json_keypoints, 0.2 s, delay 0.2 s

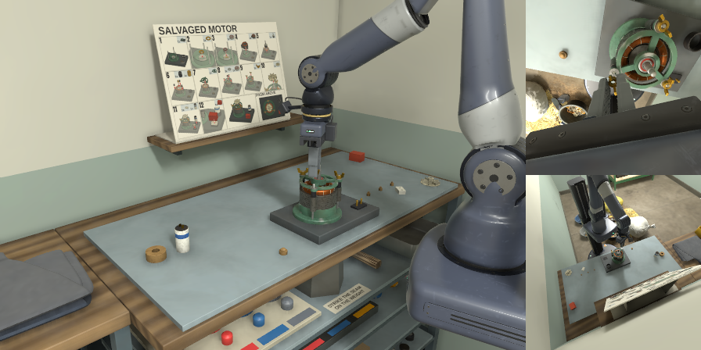R 430 -28 171, 0 0 -100, 19 -98 0, 12. Base. Camera 60 850 514, 47 -81 -35, -87 -50 0
{"arm": {"points": [429.8, -28.4, 291.3, 427.0, -12.1, 171.3, 433.1, -43.9, 171.2]}, "base": [0.0, 0.0, 0.000]}

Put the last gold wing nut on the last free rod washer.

{"arm": {"points": [427.5, -29.4, 272.2, 426.8, -19.4, 152.2, 430.6, -39.4, 152.2]}, "base": [0.0, -0.2, 0.000]}
